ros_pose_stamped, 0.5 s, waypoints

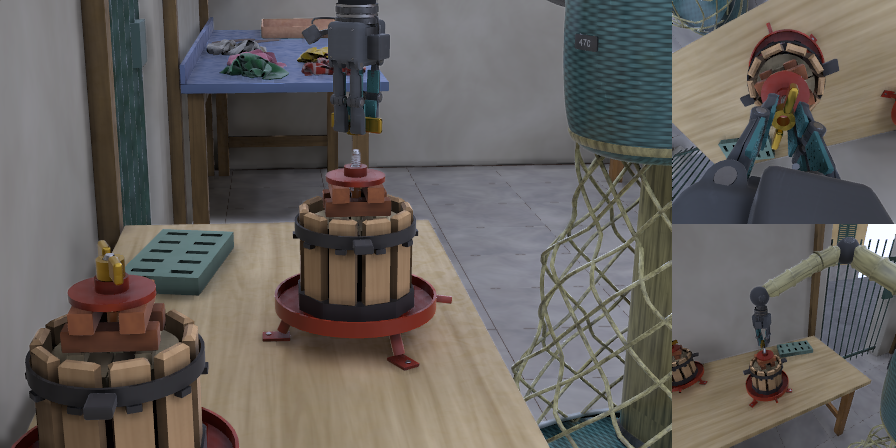R 730 113 1076, 0 0 -100, 87 49 0, 25. Base. Camera 1421 1437 1363, -42 -86 -29, -90 44 0
pose: {position: {x: 0.7302, y: 0.1128, z: 1.0760}, orientation: {x: 0.504, y: 0.864, z: -0.002, w: 0.001}}
gripper: {position: 0.0251}
base: {forward: 0.0000, left: 0.0000, turn_left: 0.000}

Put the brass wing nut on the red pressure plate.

pose: {position: {x: 0.7313, y: 0.1138, z: 1.0677}, orientation: {x: 0.504, y: 0.864, z: 0.002, w: 0.001}}
gripper: {position: 0.0000}
